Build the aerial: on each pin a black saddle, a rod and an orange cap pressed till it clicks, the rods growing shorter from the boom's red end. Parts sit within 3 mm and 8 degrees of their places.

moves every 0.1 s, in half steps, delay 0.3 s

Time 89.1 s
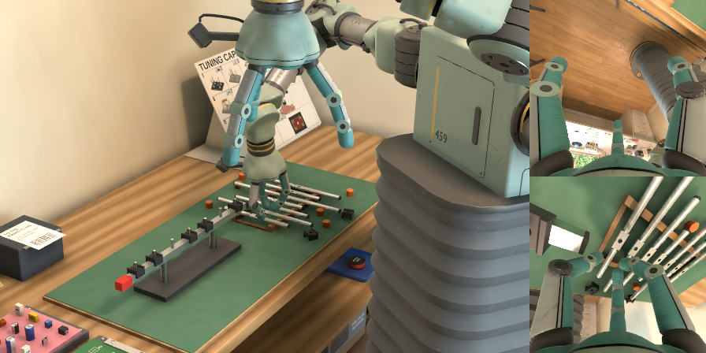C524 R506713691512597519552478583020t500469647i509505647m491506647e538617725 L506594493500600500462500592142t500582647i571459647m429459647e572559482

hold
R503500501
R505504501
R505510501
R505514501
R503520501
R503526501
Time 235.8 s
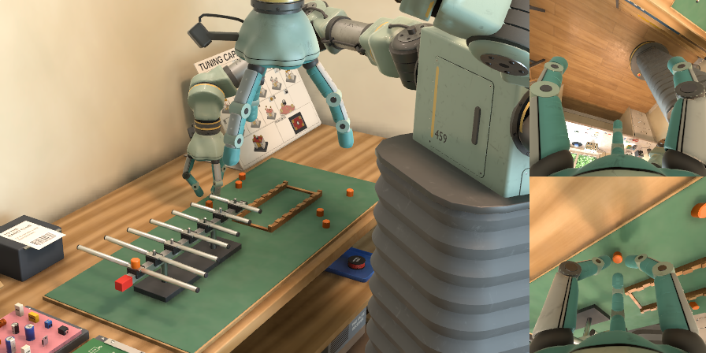C524 R472715714500600500600500496025t500480647i517510647m483510646e532619721 L506594493500600500462500592142t500582647i571459647m429459647e572559482

hold
hold
hold
hold
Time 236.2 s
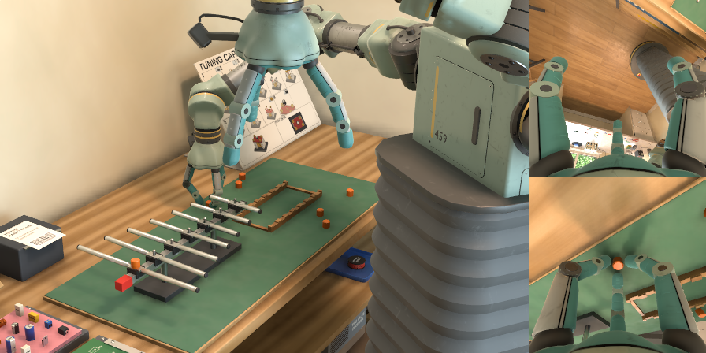C524 R471720714500600500600500496025t500480647i517510647m483510646e530621720 L506594493500600500462500592142t500582647i571459647m429459647e572559482

Rt500504500i496498500m503498500
Rt500505500i496497500
Rt500505500i496497500m503498500
Rt500505500i495497500m504498500
Rt500503500i498498500m504498500
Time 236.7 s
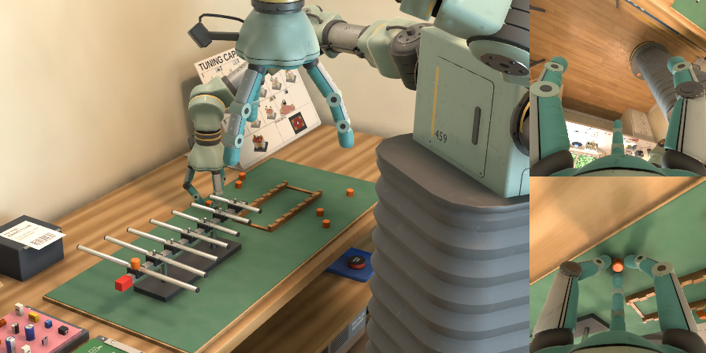C524 R472721714500600500600500496022t500482647i516510647m484510646e529621720 L506594493500600500462500592142t500582647i571459647m429459647e572559482

Rt500500499i500500499
Rt500502499i497498499m501499500
Rt500506497i492495496m505497497
Rt500510496i487492494m509495495
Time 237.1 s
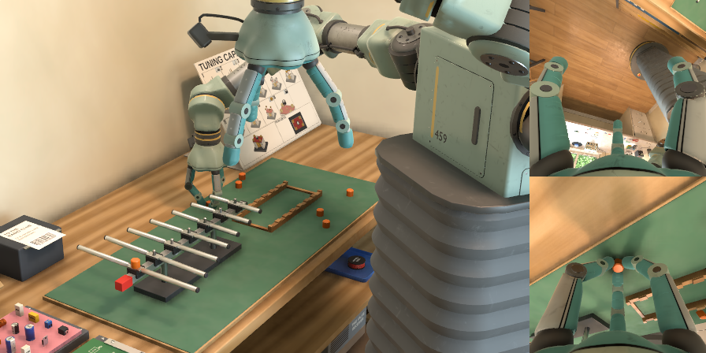C524 R472721714500600500600500496015t500485647i513508648m487508647e529621720 L506594493500600500462500592142t500582647i571459647m429459647e572559482

Rt500508497i490493495m508495496
R503492498m508496496
R502474496
R501452490
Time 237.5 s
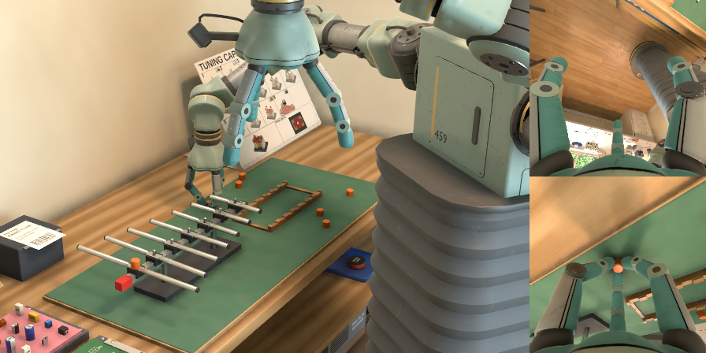C524 R472721714500600500600500496013t500486646i512507647m488507646e529621720 L506594493500600500462500592142t500582647i571459647m429459647e572559482

R495426468
R492408444
R486396415
R481392397
